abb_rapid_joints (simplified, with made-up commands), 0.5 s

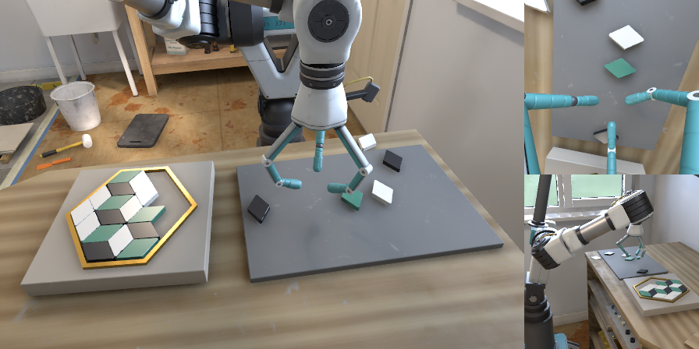R joints 137 23 -106 116 117 -76 100, 535 11 38, 0 0 -100, 97 -26 0, 49, tips 0 -30 169, 26 16 169, -27 16 169. Torso joints 173. Base. Camera 994 -83 458, -77 1 -63, 5 100 -5
MoveAbsJ [137.4,23.0,-106.0,115.6,116.8,-76.3,99.7], v10, fine, tool0;
g_MoveTo 48.9;
Set_thumb [0.0,-30.4,168.9];
Set_index [26.5,15.7,168.9];
Set_middle [-27.1,15.7,168.9];
Set_torso [172.6];
Set_base [0.0,0.0,0.0];

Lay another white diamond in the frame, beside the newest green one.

MoveAbsJ [132.7,8.6,-101.9,106.8,115.2,-75.7,87.0], v300, fine, tool0;
g_MoveTo 48.8;
Set_thumb [0.0,-30.4,169.0];
Set_index [27.1,15.0,168.2];
Set_middle [-27.6,15.5,169.5];
Set_torso [170.3];
Set_base [0.0,-0.1,0.0];
